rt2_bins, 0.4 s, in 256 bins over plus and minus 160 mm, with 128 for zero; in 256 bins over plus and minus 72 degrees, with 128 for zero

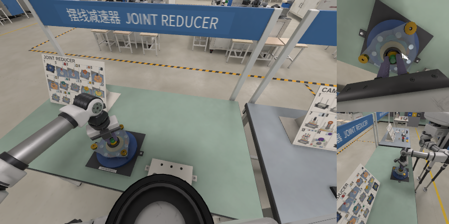R 571 196 896, 0 0 -100, 35 -94 0, 19. Base. Head -9 49. Camera 247 -12 1414, 65 -10 -75, -15 -99 0

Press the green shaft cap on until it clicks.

0 128 128 128 128 128 128 177 128 128 128 128 128
